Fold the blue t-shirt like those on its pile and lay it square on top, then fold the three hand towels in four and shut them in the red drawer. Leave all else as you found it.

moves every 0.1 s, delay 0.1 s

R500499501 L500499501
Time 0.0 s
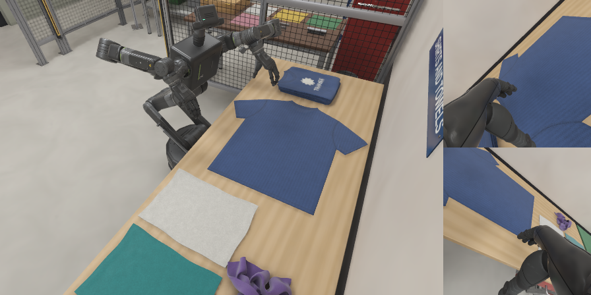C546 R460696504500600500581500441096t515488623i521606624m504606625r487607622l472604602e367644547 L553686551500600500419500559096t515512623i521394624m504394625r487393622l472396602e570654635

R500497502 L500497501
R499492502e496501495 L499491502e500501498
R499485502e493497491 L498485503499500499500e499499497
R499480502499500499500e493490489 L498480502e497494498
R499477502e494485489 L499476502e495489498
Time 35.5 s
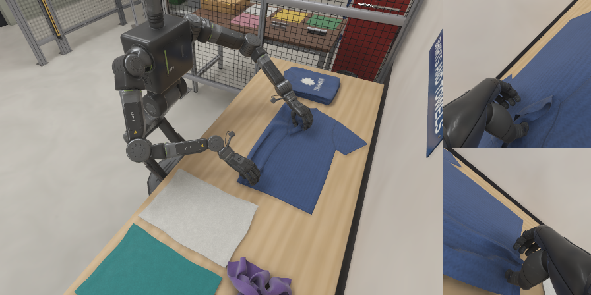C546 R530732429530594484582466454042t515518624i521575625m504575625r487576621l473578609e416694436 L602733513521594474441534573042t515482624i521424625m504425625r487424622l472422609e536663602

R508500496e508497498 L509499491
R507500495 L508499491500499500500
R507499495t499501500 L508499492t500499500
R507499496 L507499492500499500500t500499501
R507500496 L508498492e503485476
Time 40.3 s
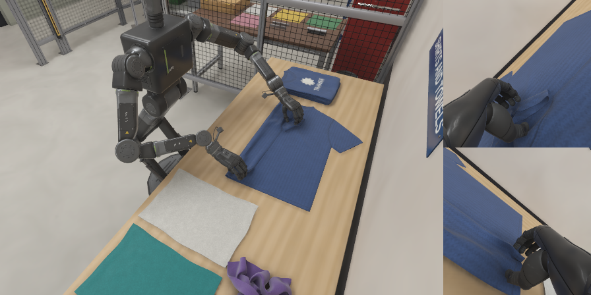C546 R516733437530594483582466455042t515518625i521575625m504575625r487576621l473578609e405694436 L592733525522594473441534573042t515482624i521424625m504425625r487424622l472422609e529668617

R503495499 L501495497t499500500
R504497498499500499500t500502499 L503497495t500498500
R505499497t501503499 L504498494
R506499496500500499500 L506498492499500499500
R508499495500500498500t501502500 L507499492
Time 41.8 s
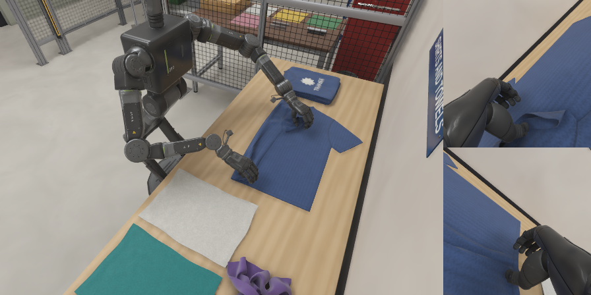C546 R528731431532593482581463455041t515519624i521575625m504575625r487576621l473578609e414695436 L602731513523593471441537572042t515482624i521424625m504425625r487424622l472422609e535664602

R508499495 L508499493
R507499496 L508498492
R507499496t499500500 L508499493500499500500
R507498496 L508498492
R507499496 L507499493500499500500
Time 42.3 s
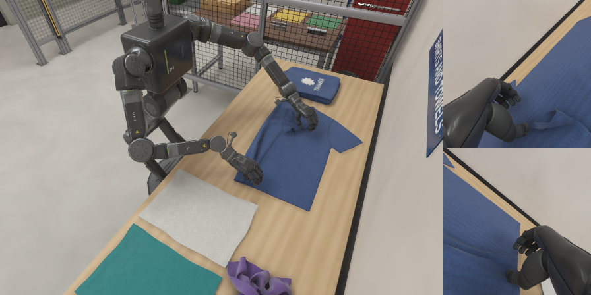C546 R533731428533593482581463455042t515519624i521575625m504575625r487576621l473578609e419694436 L607731509523593471441537572042t515482624i521424625m504425625r487424622l472422609e538658593

R507499496 L508498493500498499500
R506499497 L506500495
R505498497 L506499495500499500500
R505499497 L507497495
R505499497 L506498495500499500500
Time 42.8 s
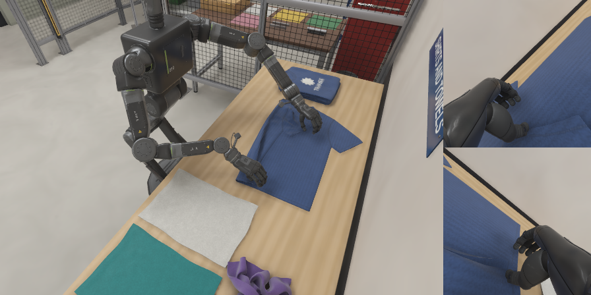C546 R537731426533593482581463455042t515519624i521575625m504575625r487576621l473578609e422693436 L611732505524593472440537571042t515482624i521424625m504425625r487424622l472422609e540653582

R503499498 L504498496
hold
Rt501500500
hold
hold
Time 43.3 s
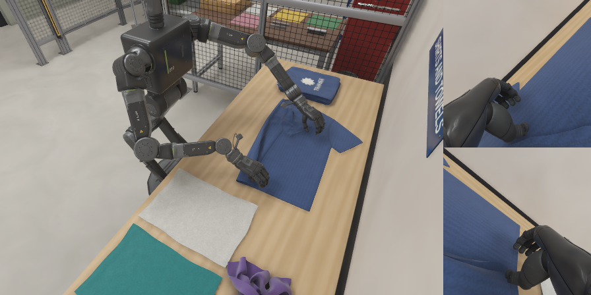C546 R538731425533593482581463455042t515519624i521575625m504575625r487576621l473578609e424693436 L614731503524593472439537570042t515482624i521424625m504425625r487424622l472422609e540651576

R500499500
hold
hold
L498499501
hold
Rt499500500
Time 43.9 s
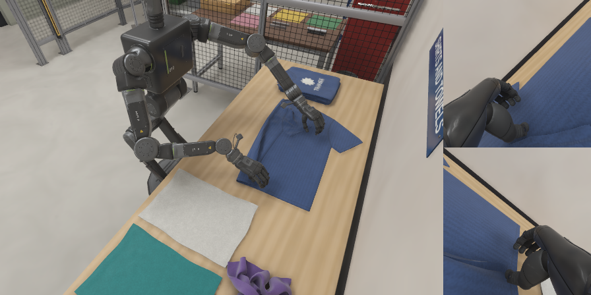C546 R538731425533593482581463455042t515518624i521575625m504575625r487576621l473578609e424693436 L613731503524593472439537570042t515482624i521424625m504425625r487424622l472422609e540652576

hold
R498499501 L499498501
R496499502 L499497501
R493498503 L498495501
R490498505 L498494502
R489498506 L498493503
R489499506 L497493502
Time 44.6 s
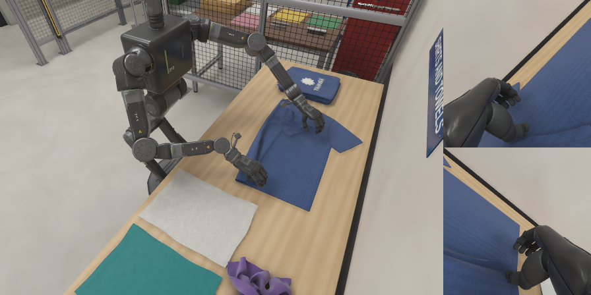C546 R536731426533593482581462455042t515519624i521575625m504575625r487576621l473578609e421693436 L613730504524593472439537570042t515482624i521424625m504425625r487424622l472422609e540651578

R489498506 L497493502
R488499506 L497493503
R488500506 L496493503
R488499506 L496493504
R487499506e489499497 L496492504
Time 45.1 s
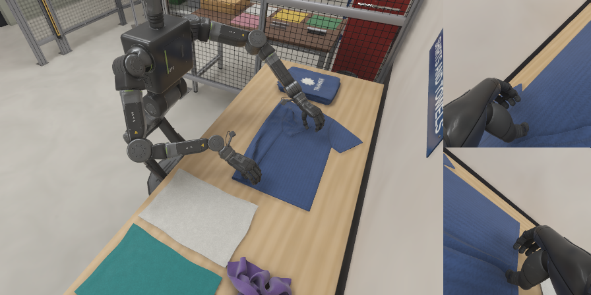C546 R530731429533593482581462455042t515519624i521575625m504575625r487576621l473578609e416694436 L613727505524593472439537570042t515482624i521424625m504425625r487424622l472422609e541650583

R487499506e489499497 L496491504
R487500506e489500499 L495490504
R487500506e489501500 L495491504500499500500
R488499506e490500500 L496491505501498500500
R488500506e490500500 L495492505502498501500e497509513
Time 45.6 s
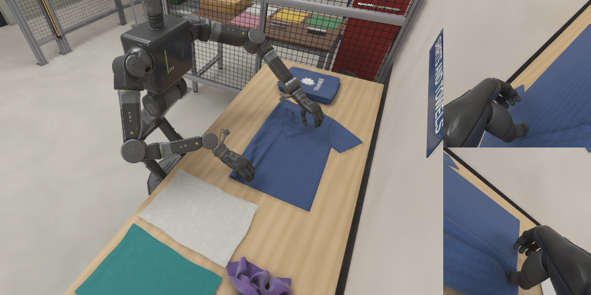C546 R524731432533593482581462455041t515519624i521575625m504575625r487576621l473578609e410694435 L611723507524593472439537570042t515482624i521424625m504425625r487424622l472422609e540653591

R489499505e490500500 L496491504502497502500
R489500505e490500500 L496492504502496502500
R489499505t501500500e491500500 L496491504501496501500
R490499505e492500500 L495492504501497501500
R491499504t501499500e493500500 L496494505502497501500
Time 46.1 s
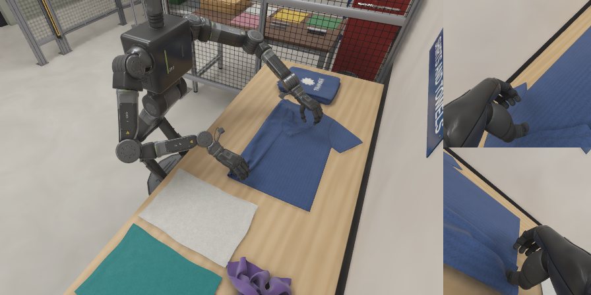C546 R518731435533593482581462455041t515519624i521575625m504575625r487576621l473578609e405694436 L609719509523594477434533567042t515482624i521424625m504425625r487424622l472422609e539656597

Re496499500 L497495503
R498499501t500499500
R499499501
hold
L498499501500500501500
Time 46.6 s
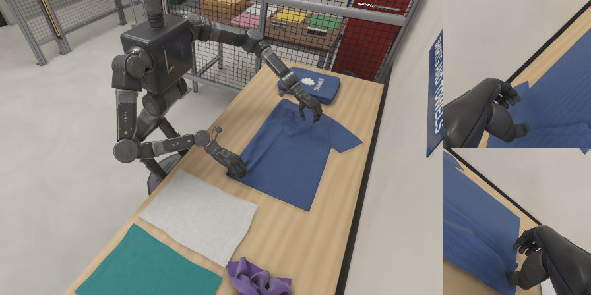C546 R516731436533593482581463455041t515519624i521575625m504575625r487576621l473578609e403694436 L609718511523595479432531566042t515482624i521424625m504425625r487424622l472422609e539656599

R499497500 L495499509501499502500
R499494500501500501500t499500500 L492499518503497504500
R500492501501500502500 L490499524504496505500
R500492501502500502500 L489499525504497505500
R500492500502500502500 L488500527504496506500
